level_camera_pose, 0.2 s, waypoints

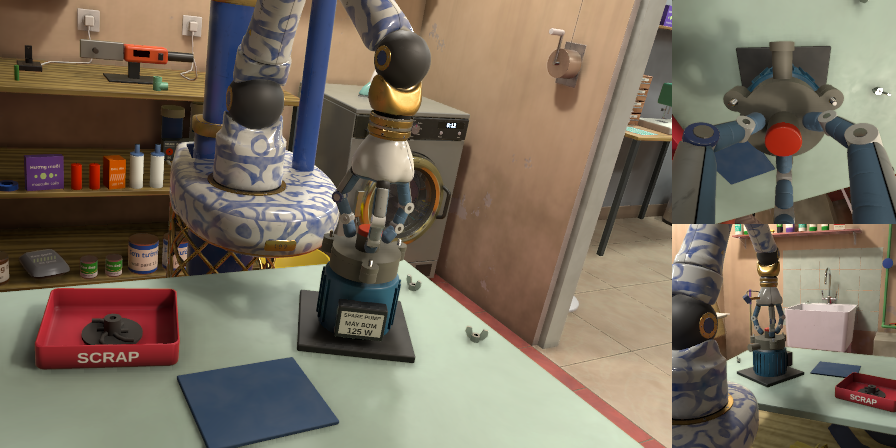R 98 330 842, -1 100 -1, 87 0 -49, 45, tips 0 -31 146, 26 15 147, -27 16 146. Base. Camera 486, 5 35 93, 99 -14 0
R524583461499600499587500451045t500500500i500500500m500500500 B500500500

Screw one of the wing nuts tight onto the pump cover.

R525577461499600499587500450034t500509500i496498500m504498500
